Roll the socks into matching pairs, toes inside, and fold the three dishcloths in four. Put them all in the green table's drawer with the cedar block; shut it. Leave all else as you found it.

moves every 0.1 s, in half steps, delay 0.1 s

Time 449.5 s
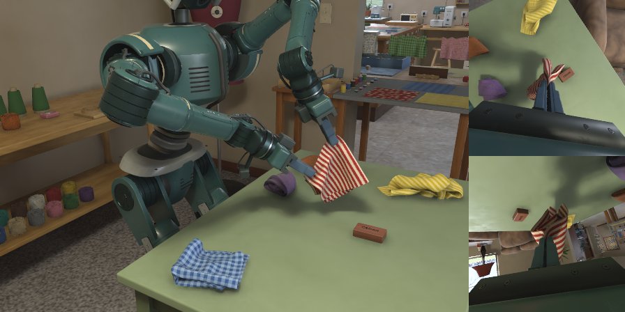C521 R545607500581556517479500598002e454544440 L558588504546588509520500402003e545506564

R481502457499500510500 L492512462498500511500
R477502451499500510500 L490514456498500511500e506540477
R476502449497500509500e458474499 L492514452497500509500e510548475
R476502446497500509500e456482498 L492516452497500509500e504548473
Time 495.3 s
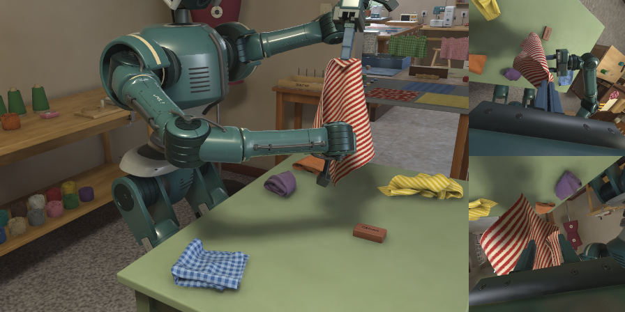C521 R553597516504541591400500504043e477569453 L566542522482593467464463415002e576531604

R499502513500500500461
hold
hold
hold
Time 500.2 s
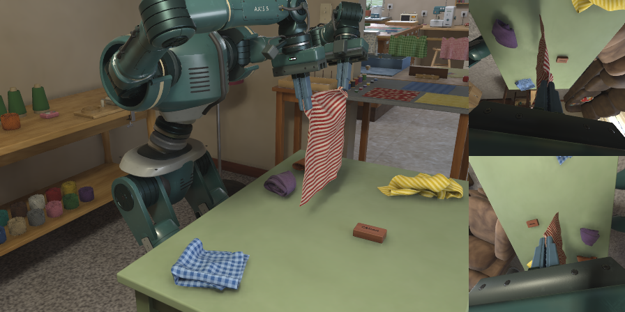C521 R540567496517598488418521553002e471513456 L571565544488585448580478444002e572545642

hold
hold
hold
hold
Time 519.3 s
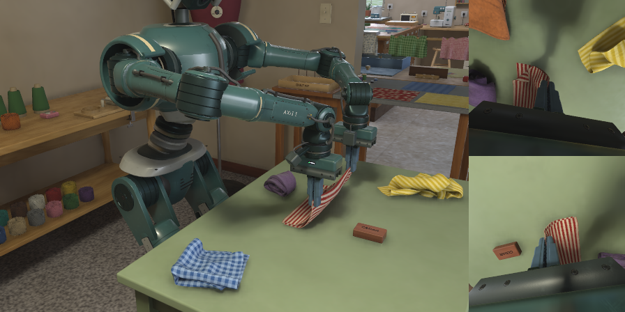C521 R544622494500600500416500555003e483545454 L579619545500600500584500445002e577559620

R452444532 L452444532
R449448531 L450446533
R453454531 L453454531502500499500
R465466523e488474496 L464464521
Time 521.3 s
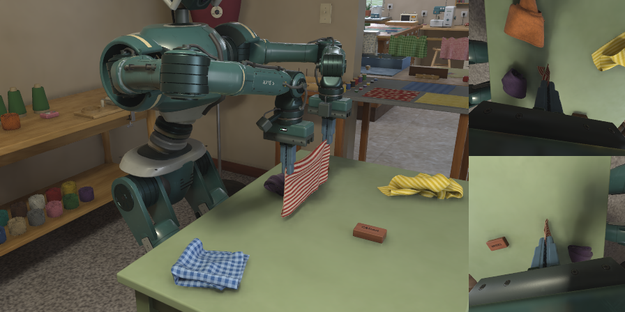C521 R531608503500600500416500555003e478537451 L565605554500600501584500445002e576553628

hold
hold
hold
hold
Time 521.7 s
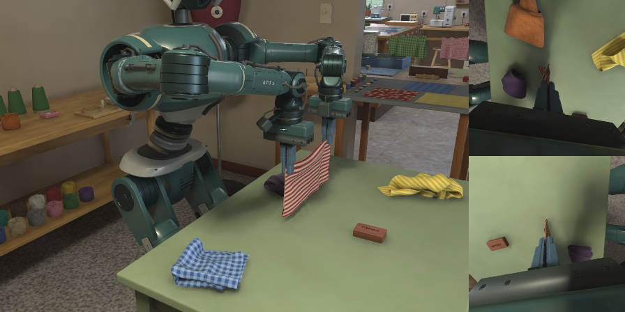C521 R531608503500600500416500555003e478537451 L565605554500600501584500445002e576553628

hold
hold
hold
R490504507 L490504507
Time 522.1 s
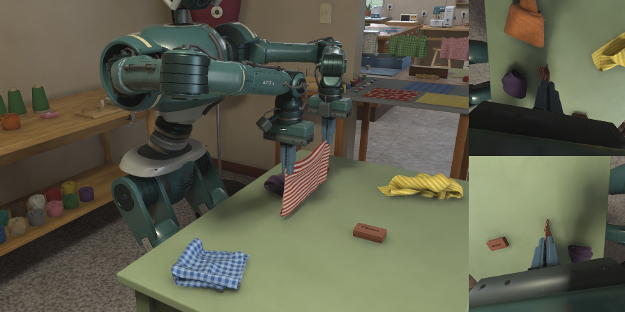C521 R531608503500600500416500555003e478537451 L565605554500600501584500445002e576553628

R482508512 L478510514
R478510514 L473514518
R483510511501500502500 L478514514
R495512503502500503500 L492516506502500503500
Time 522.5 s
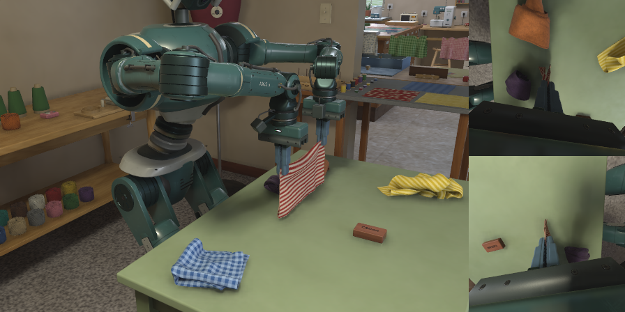C521 R527610505500600500416500555003e477538451 L561608557501600500584500445002e576554630

R510514493504500507500 L508516494504500507500
R523516485506500508500 L522516486506500508500
R532516479506500508500 L530514480506500508500
R535516477504500507500 L533516478506500508500
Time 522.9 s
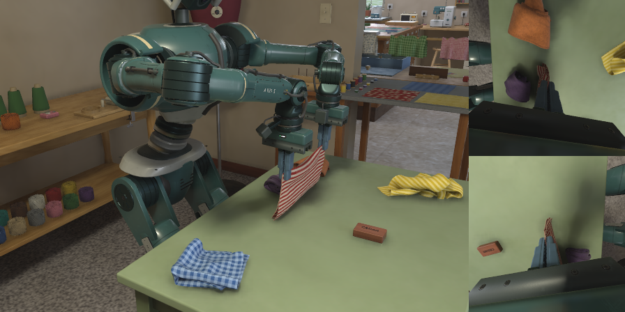C521 R531613503495600504417494555003e479541451 L565611555495600504584507445002e576556627

R535518477504500507500 L535518477504500507500
R533522478506500508500 L533524478506500508500e505502471
R532528479507500510500 L532530479507500510500
R534536480508500512500e527524518 L533536478508500512500
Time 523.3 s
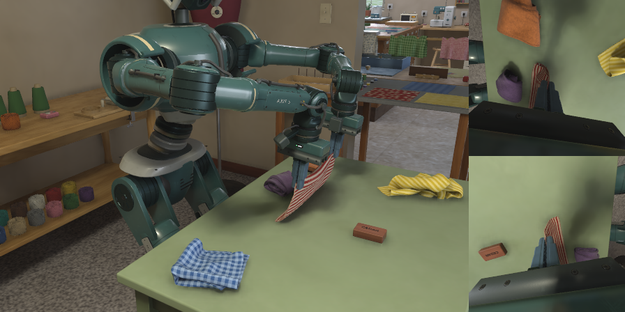C521 R538618498488599508417486554003e483545454 L572616550488599509583515446002e577557620

R535542477508500512500e530526521 L533542478508500512500
R533544478508500512500 L533542478507500510500
R532542479508500512500 L532542479508500512500
R530538480507500510500 L528538481508500512500
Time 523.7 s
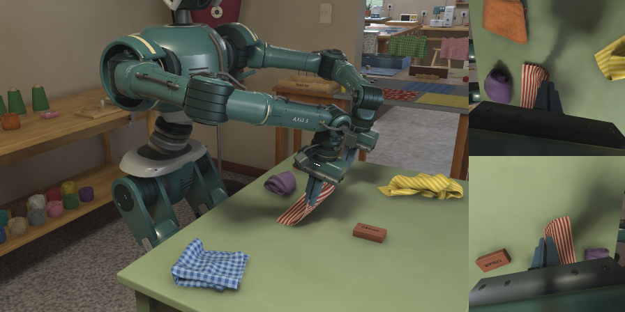C521 R545627494479597514419475553002e489552459 L579624545479597514581525447002e577562611

R528536481507500510500 L527536482508500512500
R527532482507500510500 L525532483507500510500
R525528483507500510500 L523528485507500510500
R523524485507500510500 L522524486507500510500
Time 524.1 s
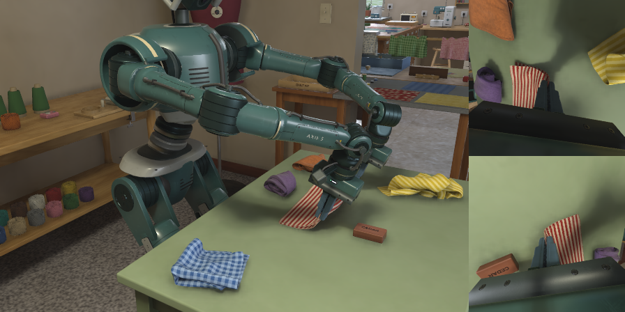C521 R550634490471594519421466551002e495559466 L584631542471594519578535449002e575565601

R520522487507500510500 L520522487507500510500
R515518490507500510500 L515516490507500510500
R510512493506500508500 L510510493506500508500
R505504497503500505500 L505504497503500505500
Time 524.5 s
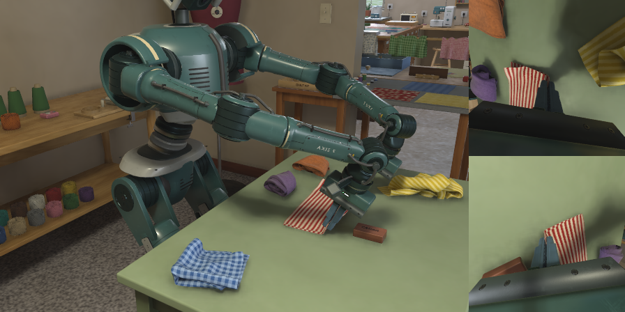C521 R553637488464590524424457549002e501564475 L587635540464590524576543450002e573568591

hold
hold
hold
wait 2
R503500498500500500526 L502500499500500500526
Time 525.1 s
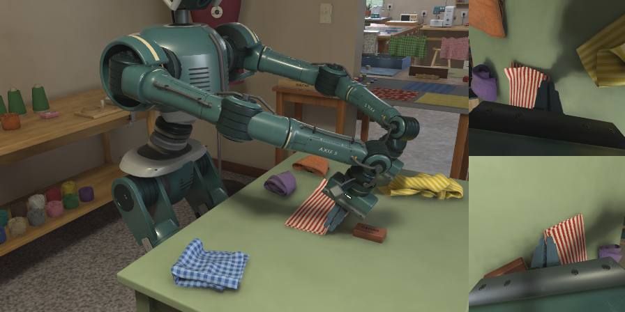C521 R554637488464590524425457549002e502565476 L587635539464590524575544451002e572568590

R505498497500500500527 L503498498500500500528
L503498498
hold
hold
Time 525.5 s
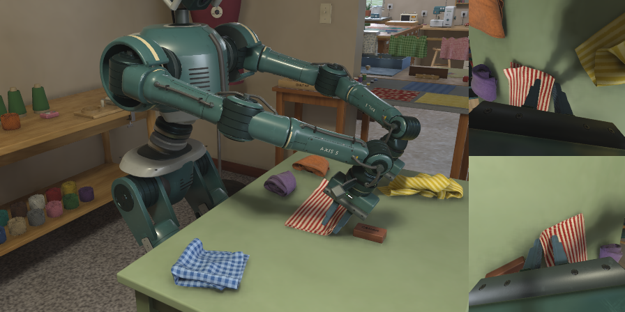C521 R554637488464590524425457549029e502565477 L588635539464590524575544451030e572568590

R500498500 L502498499
R503486498498500497500 L505486497499500498500
R507474496496500493500 L507472496497500495500
R508464494496500493500 L509464496494500492500
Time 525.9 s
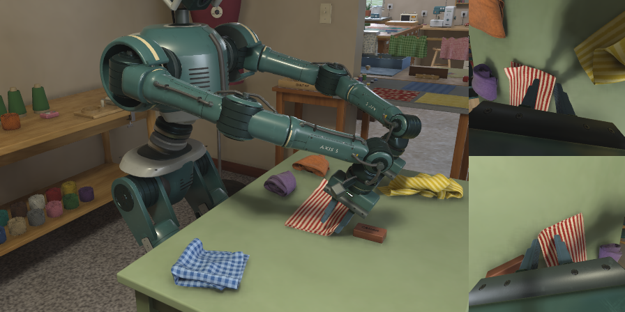C521 R555634487466591522424459550029e501563475 L589632538465591523576542450030e573566590

R507462496494502492505 L508464494494502492504
R503468501490516492500e482464466 L504474495493512497500
R499478506486528490504 L498486494491526501506
R491484515486534490500 L496492493489532505500
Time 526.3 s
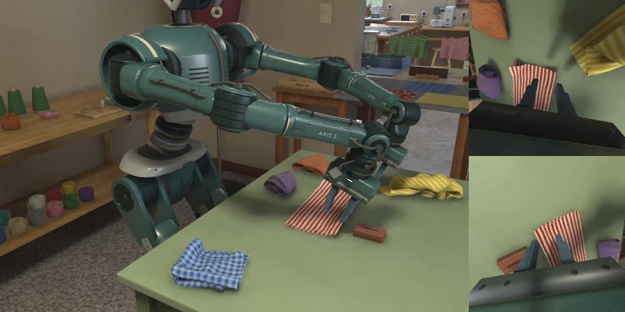C521 R556628487474595519427468560038e498556468 L590627537470593521572537441038e574563593

R484486523488536489503 L493492490489532505500
R478486529486536490500 L488494486489532505500
R474488534486536490503 L486494483488534503505
R474488537486536490500 L484494479489534505500
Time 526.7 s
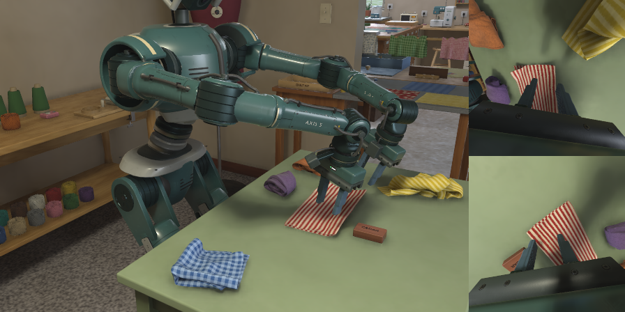C521 R552625493486598513442481580044e491550460 L588625535472594521554533423043e574563592

R474490537486536490503 L483494478489532505500
R475492538486536490500e490466492 L482496476489532505500
R478494539486536490503 L482496476489532502505
R482496534486538490500 L478496474489532502500
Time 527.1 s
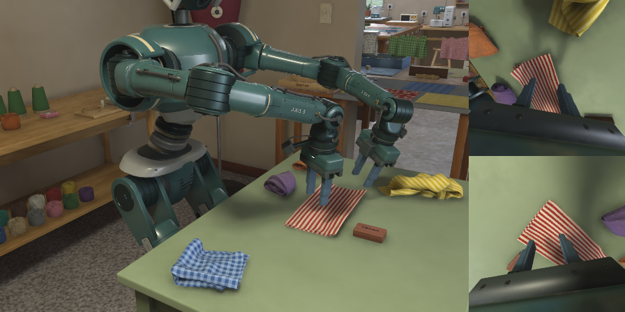C521 R547623500498600504464495593050e489544458 L584624530474595520533528410048e573562589

R485498532486536490500 L477496472489532505503
R492500532493534493500 L480498473489532505500
R498500533498534497505 L481498474489532505500
R502502535501534497500 L478498474489532505500
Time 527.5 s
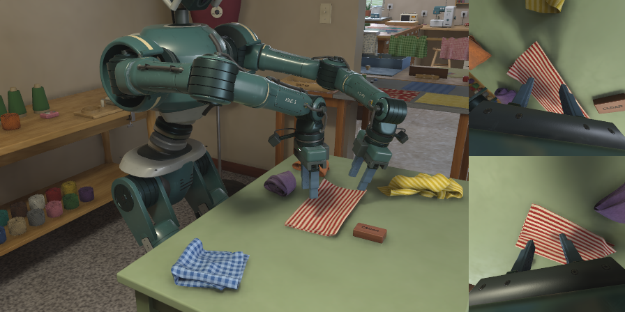C521 R545623507504600498489503599055e491541460 L579623524476595518510521403051e572562586

R503504541501534497500 L479498476489532505505
R506504542501534497500 L479498476489532505500
R509504542501534497505 L482498476489532502503
R509504539502532496500 L484498479489532502500
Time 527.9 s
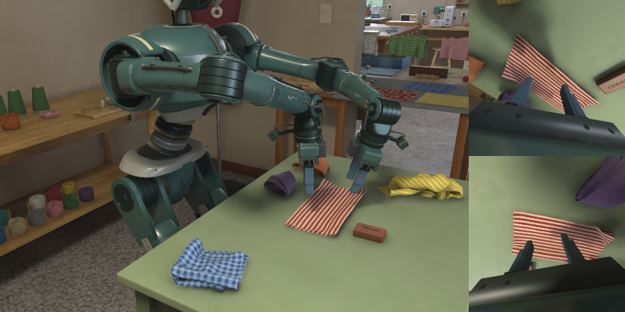C521 R546624516506600496514503599060e495542465 L575623519477596517486514402059e571563583

R508504538502532496500 L486498483489532505503
R508504533501532497500e518496524 L487500484489532505500
R508504531501534497504 L491500487489532505500
R507502522501534497500 L493500490489532505500
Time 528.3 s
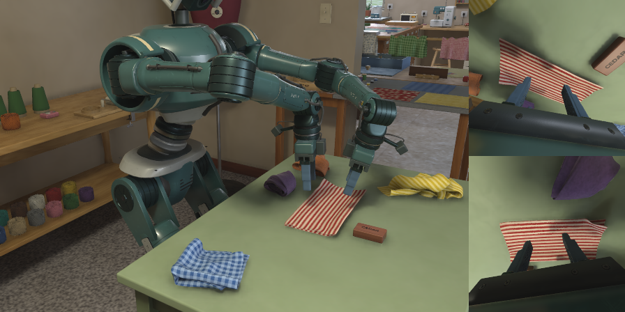C521 R548625523508600495537502593064e500542471 L572623516478596514463505407062e570563581

R505500511502532496500 L496500493491530504500
R502500506501520497500 L498500497494520502500
L500500500497506499503
R500500500
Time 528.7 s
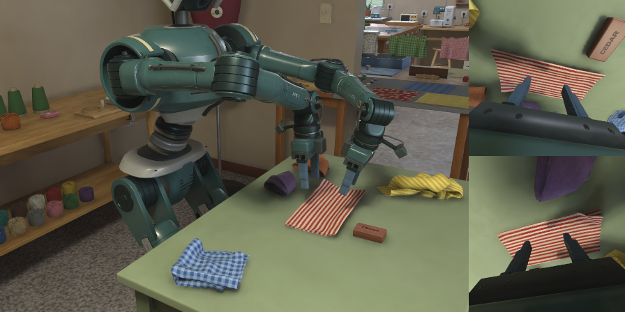C521 R548625525509599494551500586064e501542472 L572623515478597513449500414063e570563581

hold
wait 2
L500500500
hold
hold
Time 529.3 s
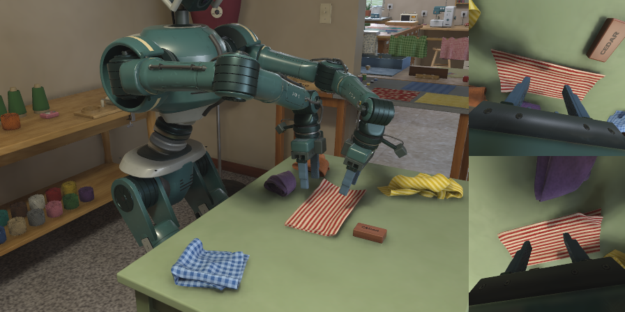C521 R548625525509599494551500586064e501542472 L572623515478597513450500413065e570563581

R506522498501498502500 L497520499
R512544497 L494540499
R514556496 L494554499
R511552495501500502500 L496552498
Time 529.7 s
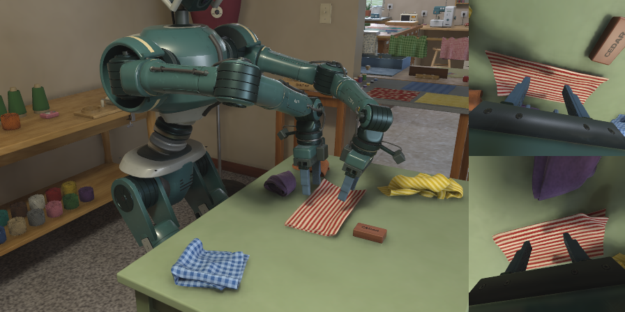C521 R550632524508600495550500587064e502548473 L571630515478597513450500413065e569566581

R508544497 L497544499
R504536499 L497534499
R502526499e504508507 L500524500500498500500
R500518500 L500518500
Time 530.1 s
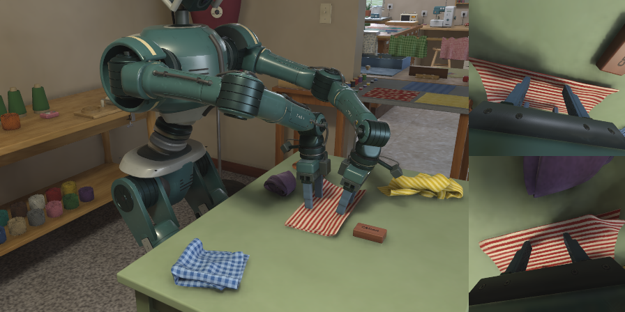C521 R551640524507600495550500587064e503553475 L571637514478597513450500413065e568570580

R500508500 L500510500500500500497
L500504500500500500509
hold
hold
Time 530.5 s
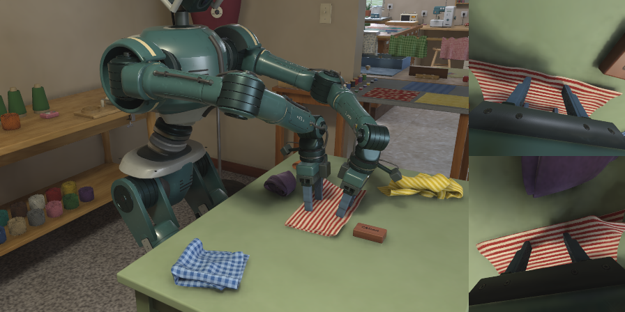C521 R551641524507600495550501587064e503552475 L571639514478597513451500413064e568571579

hold
R500504500 L500500500
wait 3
L500502500
R500504500502500499490 L500504500500500500490
R500504500502500499490 L500504500500500500490
R500504500500500500490 L500502500500500500490
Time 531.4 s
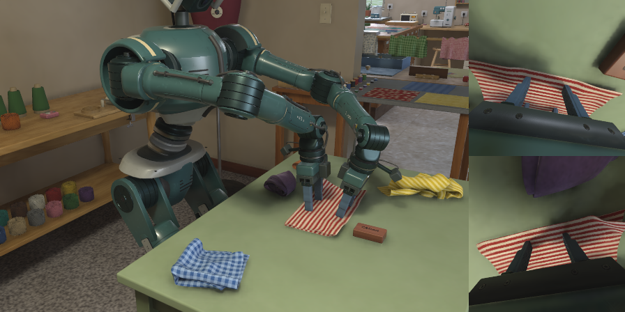C521 R551641524507600495550500587054e503552475 L571639514478597513451500413054e568571580

R500504500500500500490 L500502500500500500490
R501504502502500499490 L501502502500500500490
R500504500502500499496 L501502502500500500496
hold
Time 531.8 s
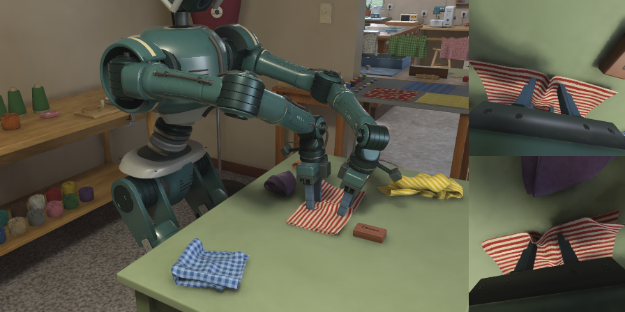C521 R551641524508600495550500587040e503552475 L571639514478597512451500413041e568571580

L500502500500500500497
hold
hold
R498504501500500500490 L502502499501500502490
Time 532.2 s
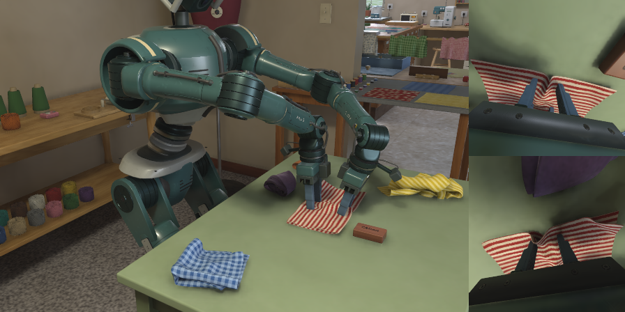C521 R551641524508600495550500587040e503552475 L571639514478597512451500413038e568571580

R498504501500500500490 L502502499501500502490
R498504501500500500490 L500502500500500500490
R500504500501500502490
hold
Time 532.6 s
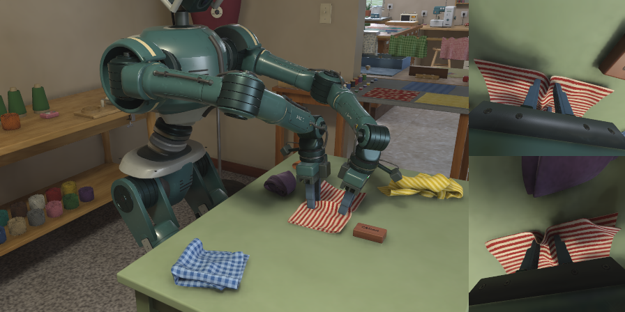C521 R551641523507600495550501587021e503552475 L571639514478597513451500413019e568571580

R499504503502500499497
hold
hold
hold
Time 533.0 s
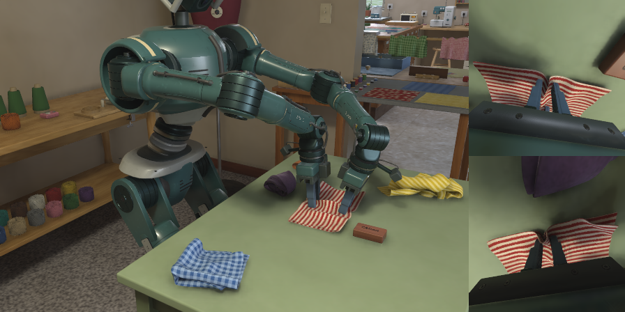C521 R551641524508600495550500587018e503553475 L571639514478597513451500413019e568571580

R500504500500500500491 L500502500500500500490
R500504500500500500491 L500502500500500500490
R498504501501500502495 L501502502500500500493
L502502499500500500495
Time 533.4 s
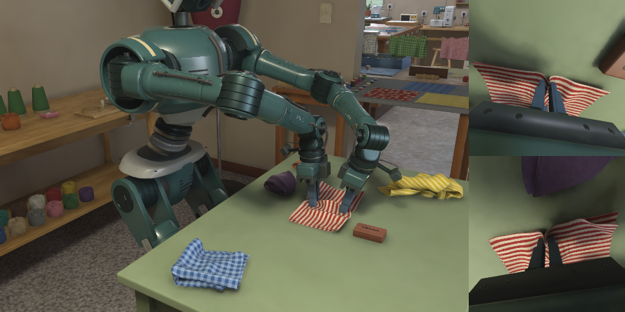C521 R551641524508600495550500587003e503553475 L571639515478597512451500413006e568571580

L502502499
hold
hold
R498504501500500500490
L502502499500500500490
